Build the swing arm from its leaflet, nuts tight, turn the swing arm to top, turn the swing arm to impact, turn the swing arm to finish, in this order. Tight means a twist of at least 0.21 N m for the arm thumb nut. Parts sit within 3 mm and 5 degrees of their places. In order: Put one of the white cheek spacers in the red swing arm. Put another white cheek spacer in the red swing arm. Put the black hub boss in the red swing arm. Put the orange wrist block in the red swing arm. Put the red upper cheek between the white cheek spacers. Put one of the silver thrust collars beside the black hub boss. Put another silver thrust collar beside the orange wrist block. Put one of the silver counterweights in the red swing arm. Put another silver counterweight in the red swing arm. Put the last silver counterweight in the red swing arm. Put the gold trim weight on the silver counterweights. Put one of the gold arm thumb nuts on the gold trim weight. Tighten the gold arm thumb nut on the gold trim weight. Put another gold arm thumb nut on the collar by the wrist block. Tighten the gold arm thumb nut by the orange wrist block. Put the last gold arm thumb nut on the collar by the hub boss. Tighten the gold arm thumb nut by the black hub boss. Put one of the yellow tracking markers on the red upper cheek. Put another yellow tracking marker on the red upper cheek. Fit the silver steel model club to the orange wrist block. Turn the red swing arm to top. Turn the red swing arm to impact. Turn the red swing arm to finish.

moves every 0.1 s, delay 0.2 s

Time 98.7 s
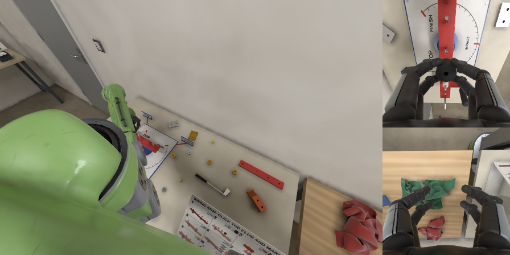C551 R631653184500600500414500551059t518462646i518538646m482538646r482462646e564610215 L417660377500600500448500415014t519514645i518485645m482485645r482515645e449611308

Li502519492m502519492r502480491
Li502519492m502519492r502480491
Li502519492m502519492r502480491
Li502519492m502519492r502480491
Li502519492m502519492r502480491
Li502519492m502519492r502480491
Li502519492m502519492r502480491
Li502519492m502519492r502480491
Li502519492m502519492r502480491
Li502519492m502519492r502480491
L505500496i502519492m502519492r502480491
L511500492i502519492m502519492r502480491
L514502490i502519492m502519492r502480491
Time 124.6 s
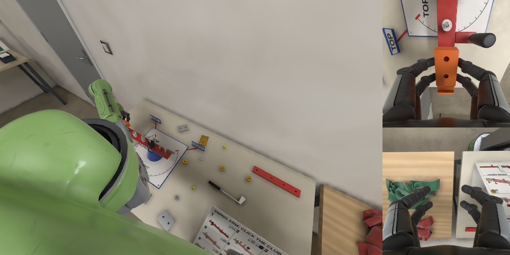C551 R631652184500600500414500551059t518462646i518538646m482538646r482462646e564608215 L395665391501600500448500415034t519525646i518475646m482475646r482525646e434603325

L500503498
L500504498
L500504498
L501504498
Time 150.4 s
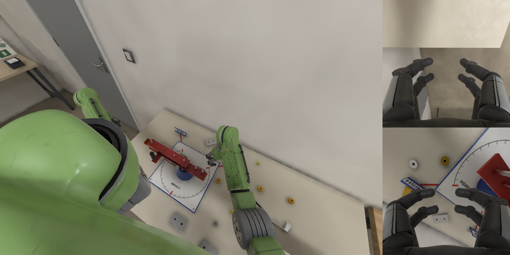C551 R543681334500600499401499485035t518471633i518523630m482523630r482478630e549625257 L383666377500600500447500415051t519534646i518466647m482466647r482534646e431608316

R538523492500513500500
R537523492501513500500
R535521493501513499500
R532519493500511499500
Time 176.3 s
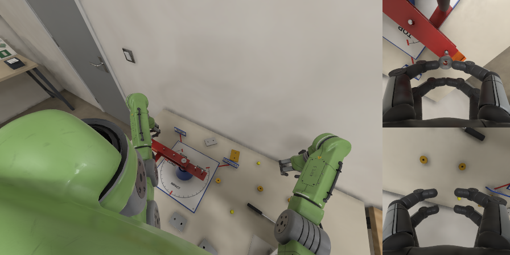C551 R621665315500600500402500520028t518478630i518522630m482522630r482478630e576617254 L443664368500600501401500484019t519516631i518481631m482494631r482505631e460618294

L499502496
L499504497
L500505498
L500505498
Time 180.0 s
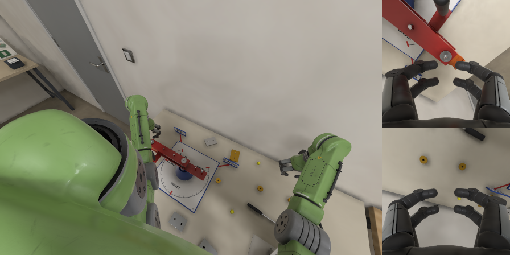C551 R621665315500600500402500520028t518478630i518522630m482522630r482478630e576617254 L443664367500600502401500484029t518523631i518478631m482478631r482522631e461619293

hold
L515500502500507500500t500505500i500494500m500494500r500506500
L532501505500514500500t500510501i500489502m500488502r500511502
L549505509500521500500t500513506i500485507m500485507r500514507
L558510511500525500500i500489507
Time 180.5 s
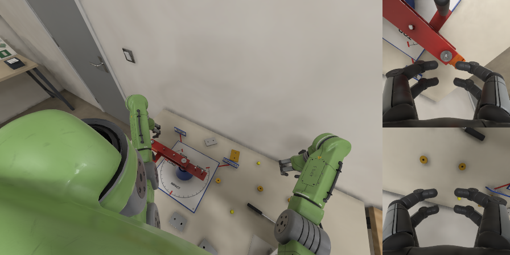C551 R621665315500600500402500520028t518478630i518522630m482522630r482478630e576617254 L445664367500600501401500487031t518524631i518477631m482477631r482523631e461619293

L562516512500527500500
L561520512500527500500
L560522512500526499500
L560523512500526499500
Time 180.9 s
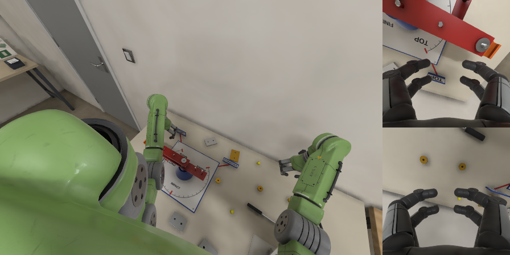C551 R621665315500600500402500520028t518478630i518522630m482522630r482478630e576617254 L467668372499600501402499521058t518537637i518463638m482463637r482537638e466621296

L559524512500526499500t500500499
L559524512501527499500t500501501
L560524512501527499500t500501501
L560523512501526499500
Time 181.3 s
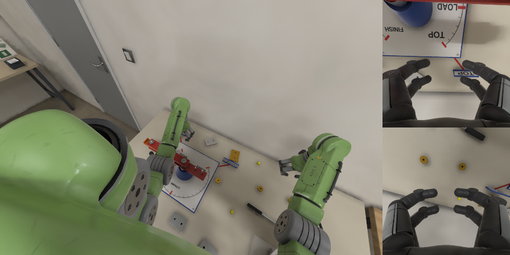C551 R621665315500600500402500520028t518478630i518522630m482522630r482478630e576617254 L491678377499600500417500555058t518537637i518462638m482462638r482537638e474623302

L560523512500526499500
L559523512501526499500
L554521511501524499500
L546519510501521499500
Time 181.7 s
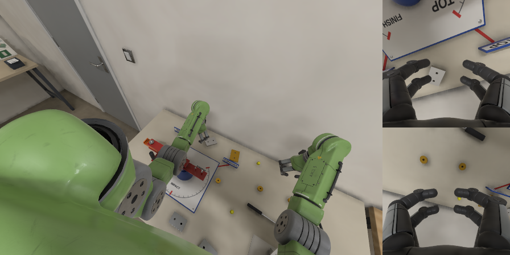C551 R621665315500600500402500520028t518478630i518522630m482522630r482478630e576617254 L519689383499600499447501585059t518538638i518462638m482462638r482537638e488620315

L532517507501514499500
L518516504501508498500
L507511501501504498500
hold
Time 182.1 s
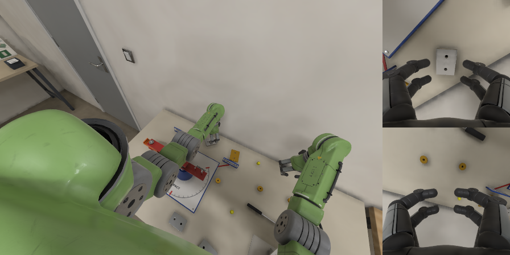C551 R620665314500600500402500520028t518478630i518522630m482522630r482478630e575617253 L535697386499600499469501595059t518538638i518462638m482462638r482537638e497615323

hold
hold
hold
hold
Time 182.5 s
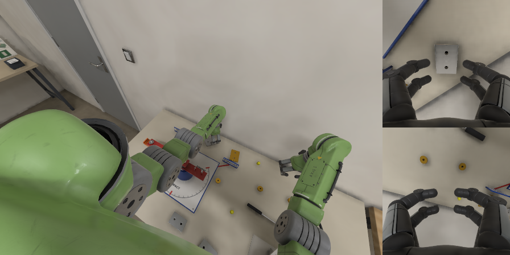C551 R621665314500600500402500520028t518478630i518522630m482522630r482478630e575617253 L537700387501600499472501596059t518538638i518462638m482462638r482537638e498614324

L498499499
hold
hold
hold
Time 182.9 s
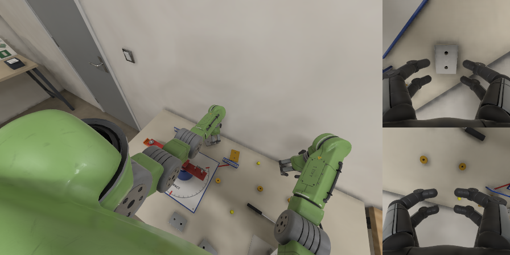C551 R621665314500600500402500520028t518478630i518522630m482522630r482478630e575617253 L537700387501600499472501596059t518538638i518462638m482462638r482537638e498614324

L497508498500499501500
L496517498500498501500
L496521497
L498520499
L498517499e509481515
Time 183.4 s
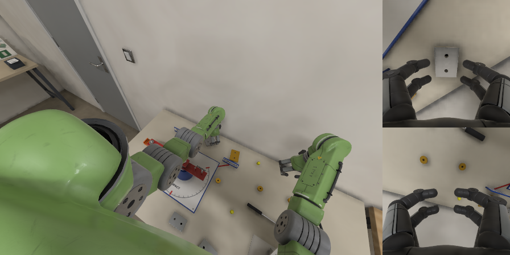C551 R621665315500600500402500520028t518478630i518522630m482522630r482478630e575617254 L536705387500600499471501596059t518538638i518462638m482462638r482537638e499613326

Re501496501 L499510498e509478514
L498504497e505485507
hold
L498498498501500500500
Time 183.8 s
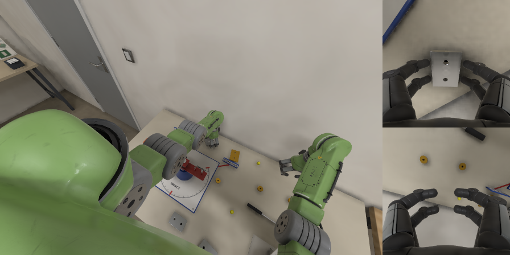C551 R621664314500600500402500520028t518478630i518522630m482522630r482478630e575617253 L536711387500600499471501596059t518538638i518462638m482462638r482537638e502607331

hold
hold
L499500497t500498497i500503496m500503496r500497496
L498502497t500491493i500508493m500509493r500492493e498508496
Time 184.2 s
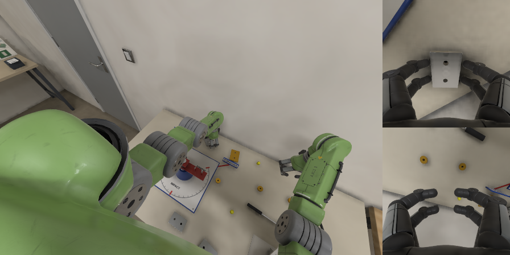C551 R621664314500600500402500520028t518478630i518522630m482522630r482478630e575616253 L536711387500600500471500596059t518538638i518462638m482462638r482537638e503606332

Lt500488493i500512493m500512494r500489494e497508495
Lt500493497i500501500m500501500r500500501
Lt500496502i500510499m500510499r500491499
Lt500489500i500521495m500521495r500480495
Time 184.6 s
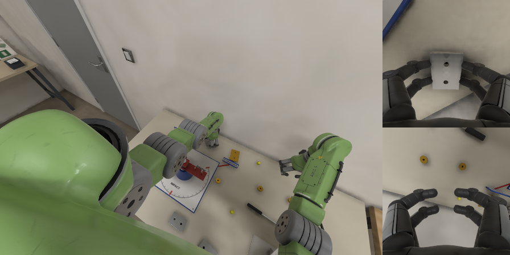C551 R621664314500600500402500520028t518478630i518522630m482522630r482478630e575616253 L536712387500600500471500596051t518533633i518466633m482466633r482534633e502608330

Lt500483496i500529489m500528489r500473489
Li500527490m500527490
L499497498i500525490m500526490
L500489499e495512493
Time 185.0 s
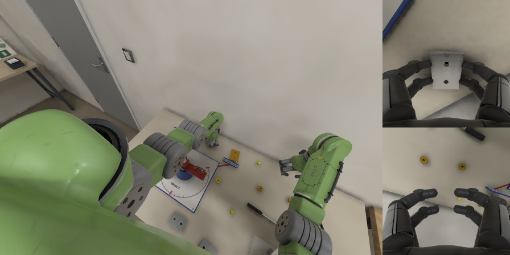C551 R621664314500600500402500520028t518478630i518522630m482522630r482478630e575616253 L536712387500600500471500596050t518533636i518467634m482467634r482533634e502608330

Re501500502 L500477500e490518485
L499461499500500499500
L498450498
L498447497
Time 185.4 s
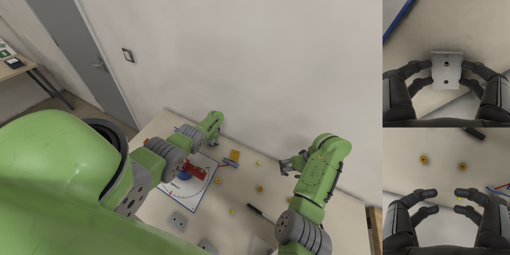C551 R620665314499600500402499520028t518478630i518522630m482522630r482478630e575617253 L536709387499600500471500596050t518533636i518467634m482467634r482533634e499613326

L500447499
L500449500
L501450501
L500455500
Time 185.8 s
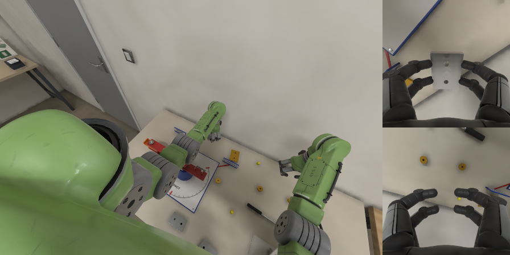C551 R621665314500600500402500520028t518478630i518522630m482522630r482478630e575617253 L536689386500600501470500596050t518533636i518467634m482467634r482533634e496617320

L500461500
L499469499
L499476499
L499486499
